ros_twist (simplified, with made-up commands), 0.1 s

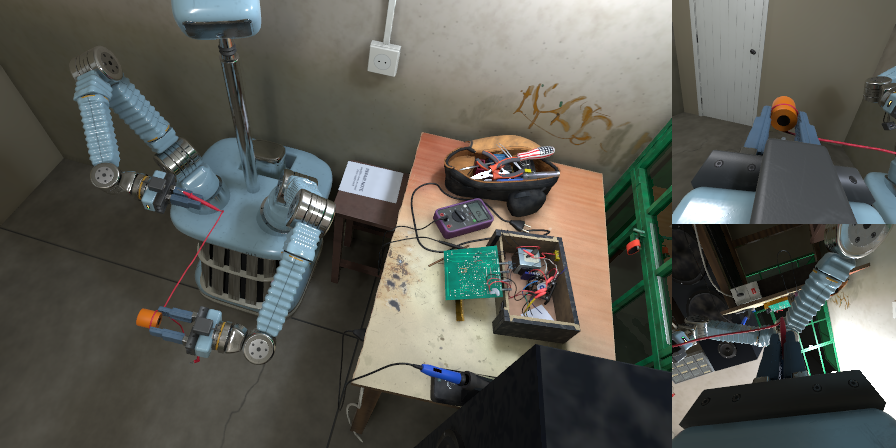R 299 28 838, -13 97 -18, -99 -11 12, 8. L 611 96 818, 13 -98 18, -99 -13 0, 37. Camera 864 540 1729, -56 -14 -82, -29 96 4

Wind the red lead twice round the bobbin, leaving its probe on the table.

right_twist: {linear: {x: 0.087, y: 0.004, z: 0.212}, angular: {x: -0.06, y: 0.46, z: -0.12}}
right_gripper: {position: 0.000}
left_twist: {linear: {x: -0.059, y: -0.047, z: -0.205}, angular: {x: 0.00, y: 0.00, z: 0.00}}
left_gripper: {position: 0.027}
